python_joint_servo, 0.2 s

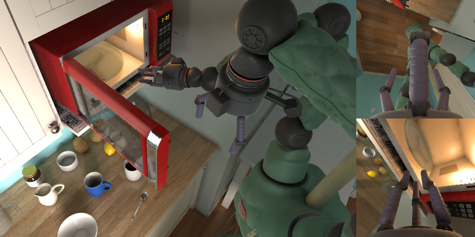R joints 10 -24 30 119 -136 37 -142, 512 -413 563, 81 -49 -31, 26 -16 95, 28. L joints -46 23 -14 75 -11 107 44, 367 -21 761, 0 -9 -100, 0 -100 9, 101. Torso joints 484. Camera 536 302 1190, -14 -63 -77, -99 14 6
right.servo_j([0.174, -0.422, 0.526, 2.084, -2.366, 0.637, -2.484])
right.gripper.move(0.028)
left.servo_j([-0.802, 0.405, -0.252, 1.302, -0.188, 1.868, 0.762])
left.gripper.move(0.101)
torso.move(0.484)

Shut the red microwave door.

right.servo_j([0.133, -0.524, 0.553, 2.230, -2.334, 0.697, -2.475])
left.servo_j([-0.615, 0.366, -0.245, 1.347, -0.059, 1.693, 0.612])
left.gripper.move(0.063)
